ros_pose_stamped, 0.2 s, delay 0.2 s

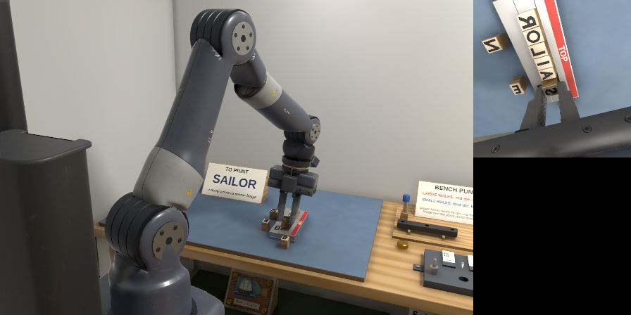R 454 -120 59, -14 9 -99, 5 -99 -9, 19. Base. Camera -502 -433 537, 86 40 -31, 43 -90 0
pose: {position: {x: 0.4538, y: -0.1204, z: 0.0592}, orientation: {x: -0.996, y: -0.029, z: 0.068, w: 0.045}}
gripper: {position: 0.0188}
base: {forward: 0.0000, left: 0.0000, turn_left: 0.000}

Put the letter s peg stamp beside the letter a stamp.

pose: {position: {x: 0.4538, y: -0.1229, z: 0.0558}, orientation: {x: -0.996, y: -0.031, z: 0.067, w: 0.040}}
gripper: {position: 0.0000}
base: {forward: 0.0000, left: -0.0001, turn_left: 0.000}
